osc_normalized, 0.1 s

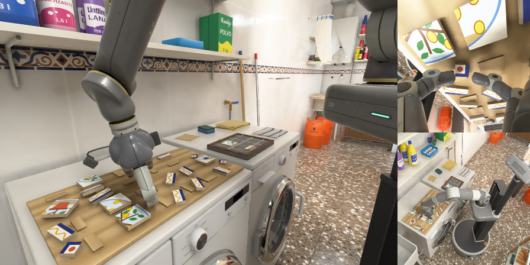R 574 -47 38, -18 -12 -98, 46 -89 3, 27, tips 0 -26 158, 30 123 159, 0 24 160, -30 125 157. Base. Camera 425 402 324, 5 -96 -27, -100 -4 -1

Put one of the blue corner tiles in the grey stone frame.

[-0.001, -0.001, -0.016, 0.004, -0.013, 0.000, 0.65, 0.000, 0.000, 0.000, 0.000, 0.000, 0.000, 0.000, 0.000, 0.000, 0.000, 0.000, 0.000, 0.000, 0.000, 0.000]
